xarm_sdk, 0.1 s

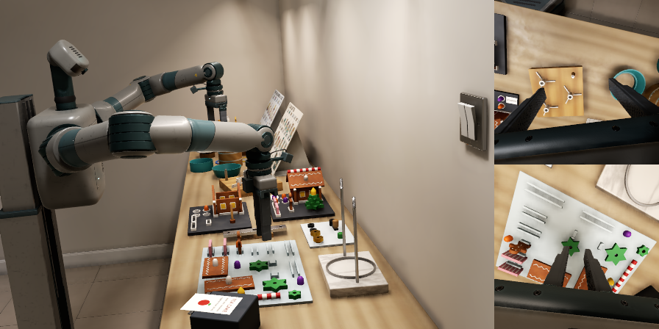R 593 -439 109, -1 1 -100, 19 -98 -1, 31. L 553 450 226, 0 0 -100, -28 96 0, 128. Base. Camera 410 -1873 643, 10 97 -23, 99 -13 -8
right.set_servo_cartesian([593.0, -439.5, 108.9, -179.3, 0.3, 11.2])
right.set_gripper_position(204)
left.set_servo_cartesian([552.9, 449.9, 225.9, -179.9, -0.2, -163.9])
left.set_gripper_position(850)
base.move(0.0, 0.0, 0.0)

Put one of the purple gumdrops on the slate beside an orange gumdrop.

right.set_servo_cartesian([624.8, -498.5, 93.8, -179.9, 0.0, 11.2])
left.set_servo_cartesian([552.9, 450.0, 226.0, -179.9, -0.2, -163.9])
base.move(0.0, 0.1, 0.0)
